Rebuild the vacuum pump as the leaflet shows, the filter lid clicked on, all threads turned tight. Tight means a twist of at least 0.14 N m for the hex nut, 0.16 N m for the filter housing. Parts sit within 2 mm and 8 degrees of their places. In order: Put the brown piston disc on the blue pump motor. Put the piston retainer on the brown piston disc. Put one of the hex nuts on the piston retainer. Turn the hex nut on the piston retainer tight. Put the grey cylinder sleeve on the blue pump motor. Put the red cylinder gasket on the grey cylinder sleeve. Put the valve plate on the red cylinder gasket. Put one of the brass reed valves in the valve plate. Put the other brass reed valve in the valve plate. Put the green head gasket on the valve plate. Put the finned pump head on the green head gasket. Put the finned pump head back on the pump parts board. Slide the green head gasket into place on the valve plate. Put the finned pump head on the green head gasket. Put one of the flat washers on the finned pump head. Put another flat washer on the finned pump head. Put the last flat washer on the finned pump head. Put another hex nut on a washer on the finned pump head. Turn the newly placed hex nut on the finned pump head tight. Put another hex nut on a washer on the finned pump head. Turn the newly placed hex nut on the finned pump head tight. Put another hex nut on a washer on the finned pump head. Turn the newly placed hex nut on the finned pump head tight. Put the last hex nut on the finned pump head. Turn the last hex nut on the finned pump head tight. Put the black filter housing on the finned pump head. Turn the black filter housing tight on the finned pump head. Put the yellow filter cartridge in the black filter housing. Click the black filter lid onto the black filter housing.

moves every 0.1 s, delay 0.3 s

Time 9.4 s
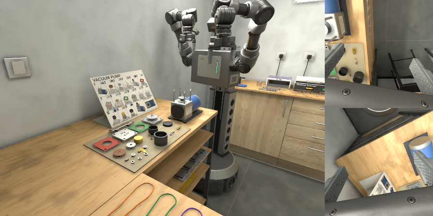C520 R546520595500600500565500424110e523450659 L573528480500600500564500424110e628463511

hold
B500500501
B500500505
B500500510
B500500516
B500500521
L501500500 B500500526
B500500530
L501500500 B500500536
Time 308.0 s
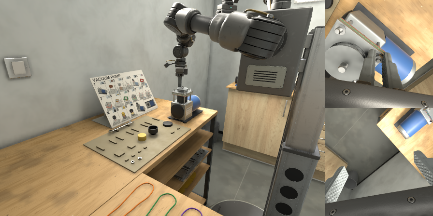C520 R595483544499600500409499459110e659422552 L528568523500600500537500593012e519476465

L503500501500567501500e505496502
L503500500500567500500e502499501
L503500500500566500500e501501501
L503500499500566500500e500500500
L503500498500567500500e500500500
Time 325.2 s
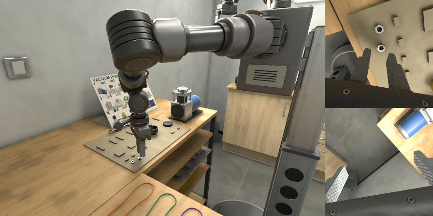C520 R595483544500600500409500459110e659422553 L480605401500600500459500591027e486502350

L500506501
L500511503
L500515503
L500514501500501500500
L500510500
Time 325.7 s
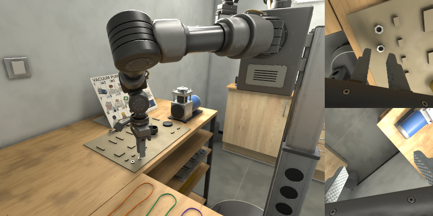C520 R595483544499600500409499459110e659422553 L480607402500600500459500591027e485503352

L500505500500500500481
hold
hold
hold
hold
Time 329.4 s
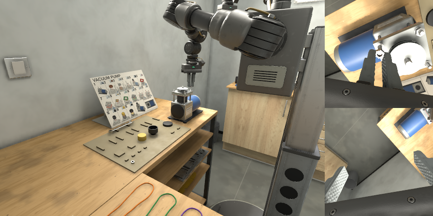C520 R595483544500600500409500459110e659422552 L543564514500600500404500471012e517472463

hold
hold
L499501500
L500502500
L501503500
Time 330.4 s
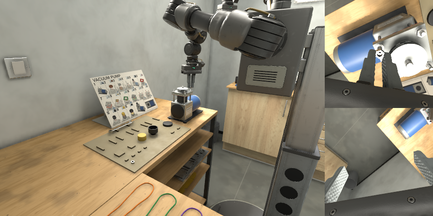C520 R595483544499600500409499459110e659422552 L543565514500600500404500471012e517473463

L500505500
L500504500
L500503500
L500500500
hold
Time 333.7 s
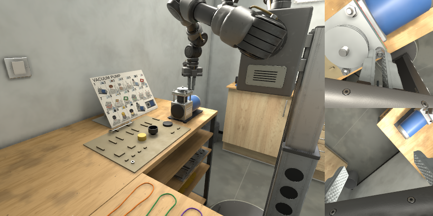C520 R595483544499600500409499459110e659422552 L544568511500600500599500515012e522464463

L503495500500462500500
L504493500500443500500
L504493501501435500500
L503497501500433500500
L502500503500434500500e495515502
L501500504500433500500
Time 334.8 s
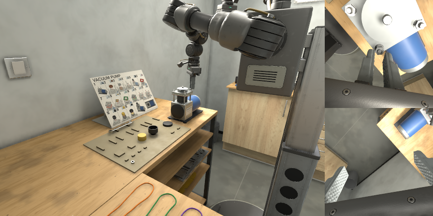C520 R595483544499600500409499459110e659422552 L545566513500600500466500594015e516475463

L497500502500433500500e499503500
L496500502500433500500e498502499
L497502500500447500500e498502499
L498505498500471500500
L500506497500491500500
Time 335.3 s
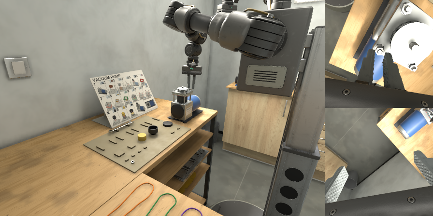C520 R595483544499600500409499459110e659422552 L544566514500600500401500510015e517476464

hold
hold
hold
L500496500
L500493500500504500500
L501494500500523500500
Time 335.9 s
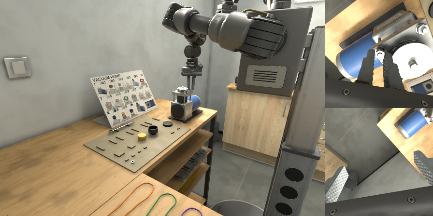C520 R595483544499600500409499459110e659422552 L544568514500600500401500485015e516477463

L502498499500544500500
L503500499500557500500
L502500499500556500500e507485500
L501499499500538500500
L501500499
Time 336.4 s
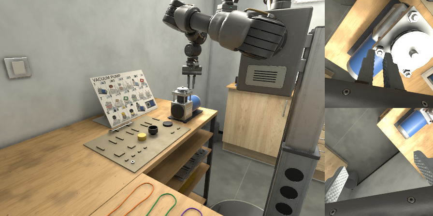C520 R595483544499600500409499459110e659422552 L544566513500600500405500532015e517473463

L501503500
L500506500500500500500
L499505500
hold
hold
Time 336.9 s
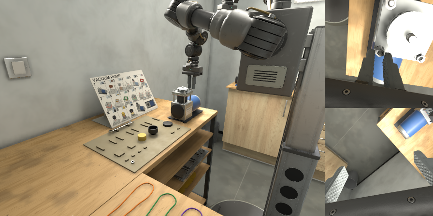C520 R595483544499600500409499459110e659422552 L545567513500600500421500561015e519471464

hold
L500500499500500500493
hold
L500500500
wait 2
L500500500500500500496
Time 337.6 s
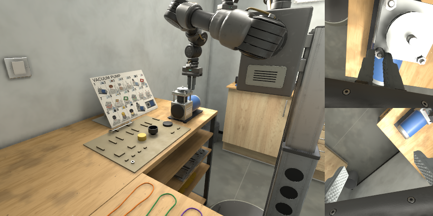C520 R595483544499600500409499459110e659422552 L544568513500600500421500561013e518472464

L501500500500511500500
L501500499500532500500
L502500498500549500500
L502500498500556500500e509485500
L501500498500557500500
L501500498500558500500
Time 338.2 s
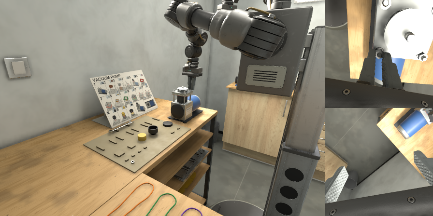C520 R595483544499600500409499459110e659422552 L545568513500600500440500580012e520470464

L500500498500557500500e503493499
L500500497500558500500
L499500498500558500500e498499498
L499500498500557500500
L499500498500556500500e496502498
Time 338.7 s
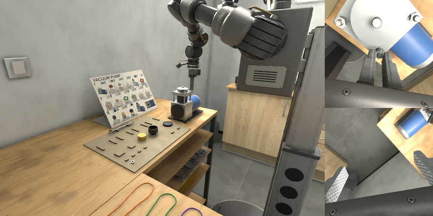C520 R595483544499600500409499459110e659422552 L545568512500600500531500595012e523464463

L498500499500557500500
L499500499500546500500e498500499
L499500499500525500500
L500500500500508500510
L500500500500501500503
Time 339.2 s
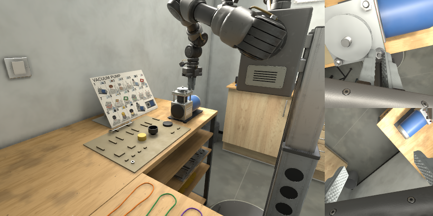C520 R595483544500600500409499459110e659422552 L544568511500600500596500528012e522463463

L501498499500486500500
L500495498500462500500
L501494499500443500500
L503496501500435500500
L503498503500433500500
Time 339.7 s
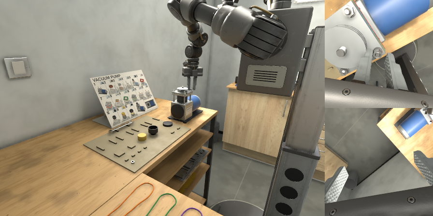C520 R596483544499600500409499459110e659422552 L544567511500600500596500526016e521465462

L503499504500433500500e495515502
L502500504500434500500e497514503
L500500504500434500500e497514503
L499500503500433500500e496515502
L497500503500433500500e500506502
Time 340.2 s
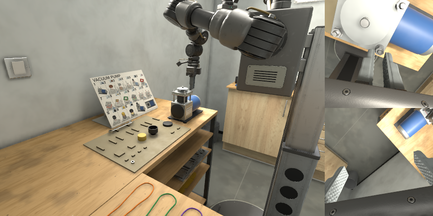C520 R595483544499600500409499459110e659422552 L546566512500600500522500598015e517472463

L497500503500433500500
L497500503500434500500e501500501
L497501502500433500500e499500499
L496500501500434500500e500497499
L497502499500447500500e498503499
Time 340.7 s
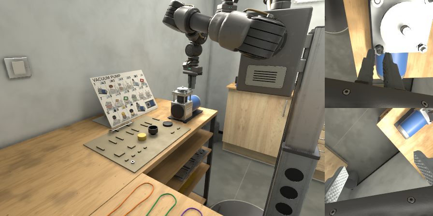C520 R595483544499600500409499459110e659422552 L545566514500600500421500562015e517476464

L498504498500470500500
L500506497
hold
hold
hold
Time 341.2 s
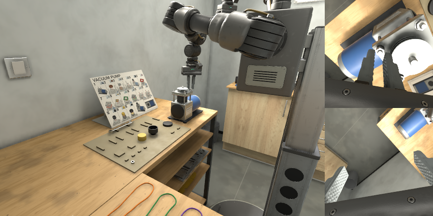C520 R595483544499600500409499459110e659422552 L543567514500600500401500485015e516477463

L500496500
L500493500500504500500
L501494500500523500500
L502497500500545500500
L503500499500558500500e507484500
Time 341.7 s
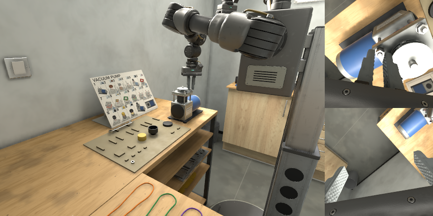C520 R595483544499600500409499459110e659422552 L544567514500600500401500486015e516477463

L502500499500558500500
L501500499500538500500
L501500499500517500500
L500503500
L500506500
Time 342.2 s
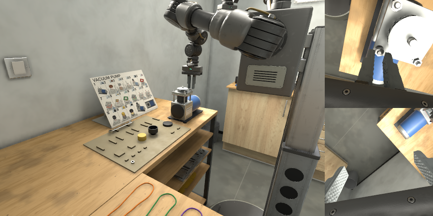C520 R595483544499600500409499459110e659422552 L544566513500600500420500560015e519471463

L500506500
hold
hold
hold
L500499499500500500493
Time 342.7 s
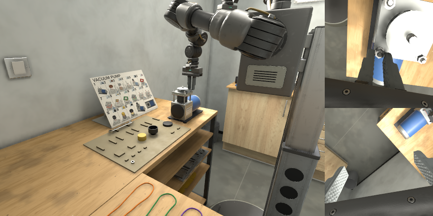C520 R595483544499600500409499459110e659422552 L545568513500600500422500563015e519472464

hold
hold
L500500500
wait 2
L500500500500511500500
L501500499500532500500
L501500498500549500500e508486500
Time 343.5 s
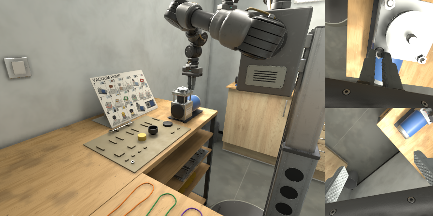C520 R595483544499600500409499459110e659422552 L544568513500600500422500563012e519472464

L501500498500556500500
L501500498500557500500
L500500498500557500500
L500500498500557500500e504493500
L499500498500557500500e500497499
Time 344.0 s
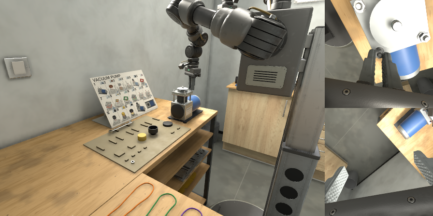C520 R595483544499600500409499459110e659422552 L545568513500600500485500599012e521466463

L499500498500557500500e498500499
L498500498500557500500e499499499
L498500499500557500500e499499499
L498500499500557500500e499499499
L498500499500545500500e497503499
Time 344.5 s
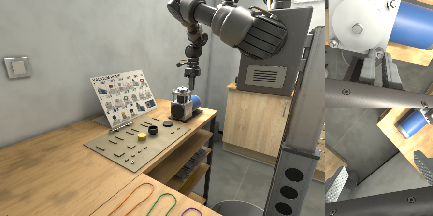C520 R595483544499600500409499459110e659422552 L545568511500600500572500569012e522464463

L499500500500526500500
L500500500500509500510
L500500500500501500503
L501498500500486500500
L503495499500462500500
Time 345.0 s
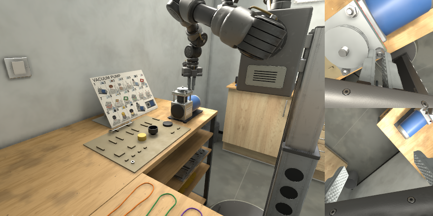C520 R595483544499600500409499459110e659422552 L544568511500600500599500515012e521465463

L501494499500443501500
L501496499500435500500
L502499501500434500500
L502500503500434500500e495515502
L502500505500433500500
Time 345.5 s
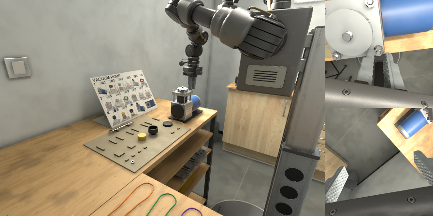C520 R595483544499600500409499459110e659422552 L545566511500600500570500571015e518468462

L501500505500433500500
L500500504500434500500e499510503
L498500503500434500500e501503502
L497500503500434500500e503497501
L497500502500433500500
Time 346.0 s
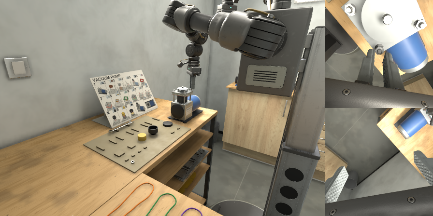C520 R595483544499600500409499459110e659422552 L546566513500600500466500594015e516476463

L497499502500433500500e500500500
L496500501500434500500e499501500
L496502500500447500500e497504499
L498506498500470500500e496508499
L500506497
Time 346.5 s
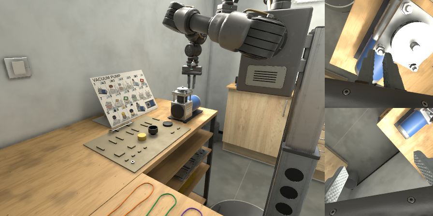C520 R595483544499600500409499459110e659422552 L544566514500600500401500511015e517476464

hold
hold
hold
L500500500500500500493
hold
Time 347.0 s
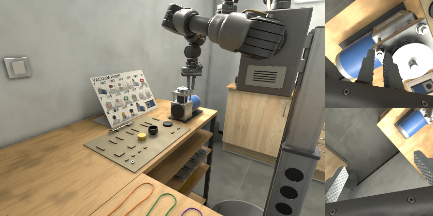C520 R595483544499600500409499459110e659422552 L544568514500600500401500485015e516478463

hold
hold
L500500500500504500500
L501500500500525500500
L502500500500548500500
L503500499500563500500e507483500
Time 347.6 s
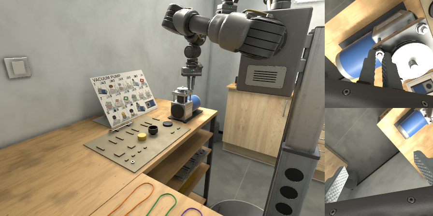C520 R595483544499600500409499459110e659422552 L543568514500600500401500486012e516478463

L503500499500566500500
L502500498500567500500
L502500498500567500500
L501500497500566500500e510482500
L500500497500566501500
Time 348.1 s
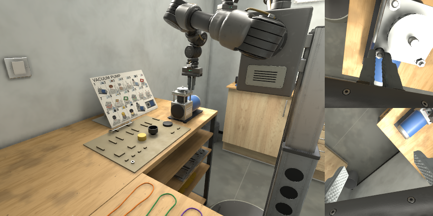C520 R595483544499600500409499459110e659422552 L545568513500600500432500573012e518472463

L500500497500566501500
L499500497500567501500e504492499
L498500498500566500500e499499499
L498500498500567500500e499499499
L498500499500567500500e498500499
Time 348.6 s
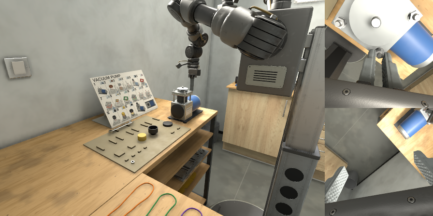C520 R595483544499600500409499459110e659422552 L545568512500600500536500593012e522464463

L498500499500562500500
L498500500500541500500
L499500500500518500510
L500500500500504500503
L500499500500496500500
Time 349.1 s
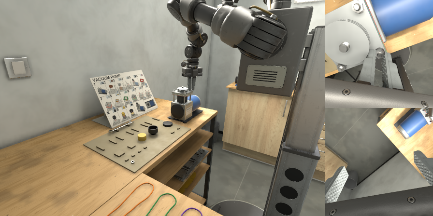C520 R595483544499600500409499459110e659422552 L544568511500600500599500517012e522463463

L501496500500475500500
L503494499500452500500
L504495500500437500500
L503497502500434500500
L502500503500433500500
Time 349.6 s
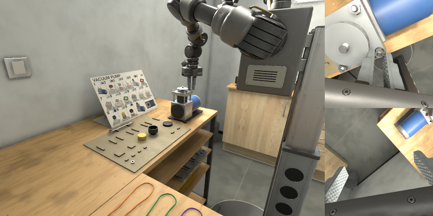C520 R595483544499600500409499459110e659422552 L544567511500600500590500544015e521465462

L502500503500434500500e496515503
L501500504500433500500
L500500504500433500500
L499500504500433500500e497514502
L497500503500434500500e501504502
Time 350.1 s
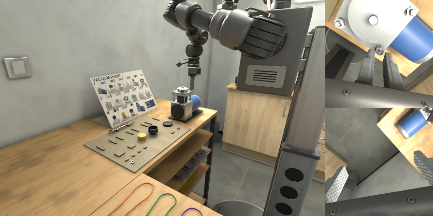C520 R595483544499600500409499459110e659422552 L546566512500600500500500600015e517472463

L497500503500434500500
L497500502500434500500e501500501
L497500501500433500500e499502500
L496500500500438500500e500497499
L497503499500459499500e498501499
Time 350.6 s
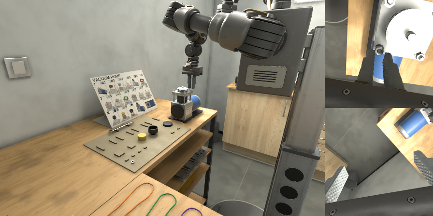C520 R595483544499600500409499459110e659422552 L544566514500600500405500532015e516477464

L498506498500482500500
L500505498
hold
hold
hold
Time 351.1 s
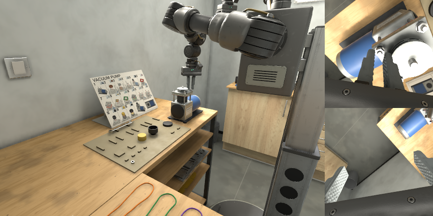C520 R595483544499600500409499459110e659422552 L543568514500600500401500485015e516477464

L500500499500500500493
hold
hold
L500500500
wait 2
L501500500500513500496
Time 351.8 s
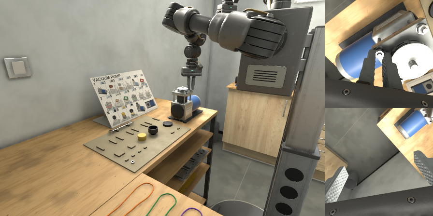C520 R595483544499600500409499459110e659422552 L543568514500600500401500485012e516477463

L502500500500537500500
L503500500500557500500e507485500
L503500499500565500500
L502500499500567500500
L502500498500567500500e509483500
L502500498500566500500
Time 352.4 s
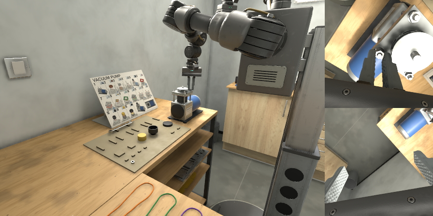C520 R595483544500600500409499459110e659422552 L544568513500600500407500536012e518472464

L501500497500566500500
L500500497500567500500e506490500
L500500497500567501500
L499500497500566501500e501497499
L499500498500566500500e499500499
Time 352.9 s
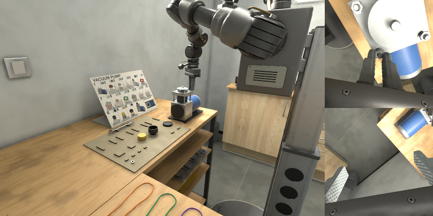C520 R595483544499600500409499459110e659422552 L545568512500600500493500600012e522465463

L498500498499567500500e497501498
L498500499500567500500e497502499
L498500499500553500500
L499500500500530500500
L500500500500510500510
